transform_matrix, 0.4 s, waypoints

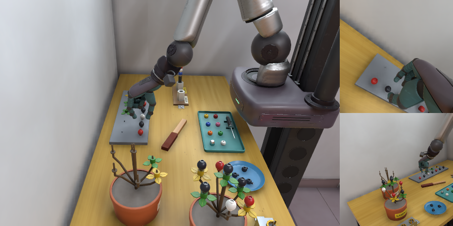R 458 84 58, 0 0 -100, 100 0 0, 15, tips 15 25 125, 15 68 125, 7 43 74, -10 40 66, -22 39 60. Camera 382 782 522, -2 -84 -54, -100 0 3
matrix: 0.002 1.000 0.003 0.458 1.000 -0.002 -0.003 0.084 -0.003 0.003 -1.000 0.058; gripper: 0.015; thumb: 0.015 0.025 0.125; index: 0.015 0.068 0.125; middle: 0.007 0.043 0.074; ring: -0.010 0.040 0.066; little: -0.022 0.039 0.060

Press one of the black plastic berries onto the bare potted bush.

matrix: 0.016 1.000 0.007 0.458 1.000 -0.016 -0.001 0.086 -0.001 0.007 -1.000 0.032; ring: -0.010 0.040 0.065; little: -0.021 0.039 0.060
